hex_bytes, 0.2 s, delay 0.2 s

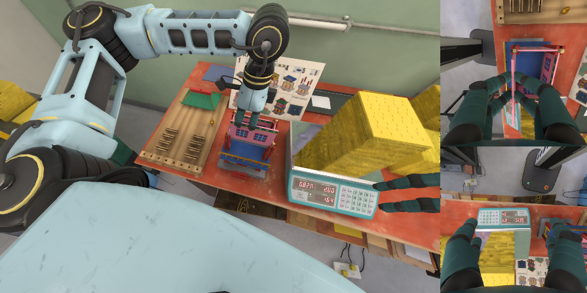R 360 272 39, 0 100 0, -98 0 22, 112, tips 19 -66 131, 19 66 131, -19 66 131, -19 -66 131. L 75 339 273, -2 100 -5, 30 5 95, 0, tips 18 6 131, 19 -8 131, -19 -7 131, -19 6 130. Base. Head 25 60. Camera 1468, 0 87 50, 100 0 0

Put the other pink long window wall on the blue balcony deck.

8008008008008008000008008008008008008008008008008008008007FE80F90A800800800FFF800800800800800800800800800800800800800800800800800
